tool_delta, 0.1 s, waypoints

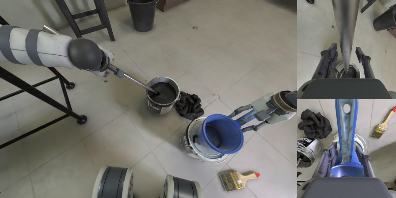R 370 459 133, -17 98 -8, 44 1 -90, 54. L -170 367 350, -13 78 62, 52 -48 71, 54. Camera 745, 0 89 46, 100 0 0

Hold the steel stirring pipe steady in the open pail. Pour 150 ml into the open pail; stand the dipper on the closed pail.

R502501500500499500500 L498501497501500501500
